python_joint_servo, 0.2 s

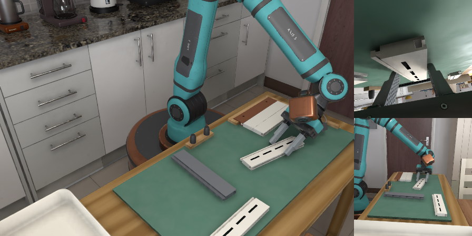R joints -53 5 124 -47 76 131, 487 302 769, 43 -62 -66, 82 57 0, 51. Camera 1279 53 1377, -83 -7 -55, -7 100 -1
arm.servo_j([-0.926, 0.080, 2.173, -0.826, 1.333, 2.283])
arm.gripper.move(0.051)

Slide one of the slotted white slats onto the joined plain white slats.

arm.gripper.move(0.042)
